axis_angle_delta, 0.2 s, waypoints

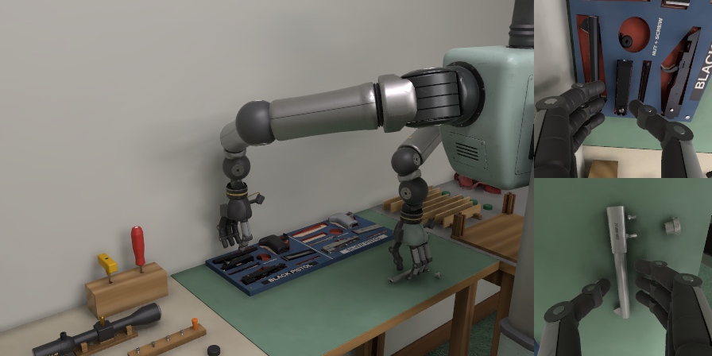R 295 40 26, 0 -1 -100, -99 -17 0, 30, tips 0 -25 145, 23 23 147, 0 23 147, -23 23 147. L 557 436 79, 1 -1 -100, -98 -18 -1, 30, tips 0 16 145, 23 -31 147, 0 -31 147, -23 -31 147. Base. Camera -703 1000 739, 84 -44 -32, -46 -89 0

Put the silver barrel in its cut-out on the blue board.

right position: 0.0 0.1 -1.0; rotation: 0.97 0.22 0.02 0.3; gripper: 3.1; thumb: 0.0 0.0 0.0; index: 0.0 -0.1 0.0; middle: 0.0 -0.1 0.0; ring: 0.0 0.0 0.0
left position: 0.0 0.0 0.0; rotation: 0.43 -0.12 -0.89 0.6; gripper: 2.9; thumb: 0.0 0.0 0.0; index: 0.0 0.0 0.0; middle: 0.0 0.0 0.0; ring: 0.0 0.0 0.0
base: 0.0 0.1 0.0
